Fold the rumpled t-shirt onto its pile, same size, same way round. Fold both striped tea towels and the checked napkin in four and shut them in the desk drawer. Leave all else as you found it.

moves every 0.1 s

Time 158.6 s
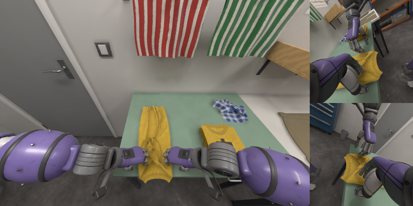C545 R520627277500600500410500543041t515519624i521575625m504575625r487576622e612570241 L480627277500600500409500458041t515481624i521425626m504425625r487425621e388551264 E500545

R499503500t500504500i500499500m500499500 L500503499500501500500t500495499i500503499m500501500
R497506499500499500500t501510499i499496500m500498500 L501506499500502500500t500499500i500502500m500502500
R496511499500498500500t500501500i499500500m501500500 L502510499
R495514498500497500500t500498500i500499500m500499500 L503514498500502500500
R495515498 L503515498500502500500
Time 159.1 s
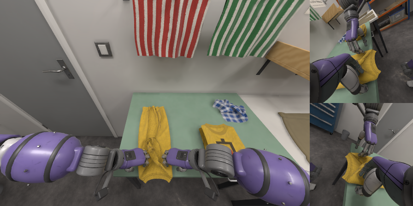C545 R519630277500600500409500541033t515525624i521573625m504573625r487574622e610573242 L481630277500600500409500459037t515479624i521427626m504427625r487426621e389554264 E500545

R495514498500498500500e495506503 L502515498500503500500
R496512498500498500500 L502512498
R497508499 L502508499
R498504499500499500500 L501504500
hold
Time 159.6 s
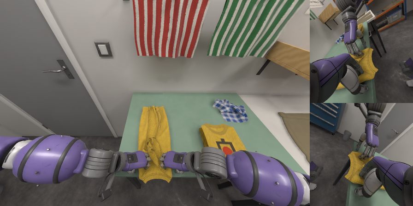C545 R517635276500600500408499538035t515521624i521572625m504572625r487574622e608575242 L482635276500600500407500462036t515480624i521429625m504428625r487427621e391557265 E500545

Ri500502501m500502501 L499503499499501500500i501497500m500499501
hold
R501502499 Lm500498501
Ri500503501m501503501 Li500497501
Rt500502500i500498500m500499501r500497500 Lt500497500i500500501m500501501r500503500
R499503500t500504500i500495500m500496500r500494500 L500503500t500495500i500503501m500504501r500505500
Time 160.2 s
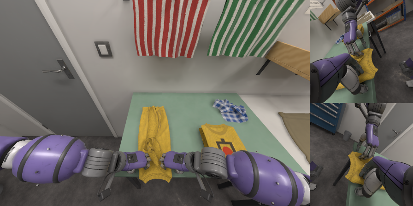C545 R517635276499600501407499538035t515521624i521571625m504572625r487574622e609575242 L482635276501600500407501463036t515479624i521429625m504428625r487427621e391556265 E500545

Ri500495500 L501503500t500495500i500504500
R499503500t500504500i500495500m500495500r500494500 L502503500t500495500i500505500m500505500r500505500
R499502500t500503500i500495500m500496500r500494500 L501503500t500496500i500505500m500505500r500505500
R499503501t500503500i500494500m500496500r500494500 L501503500t500496500i500505500m500505500r500505500
R499503501t500503500i501494500m500496500r500494500 L501503500t500496500i500505500m500505500r500505500
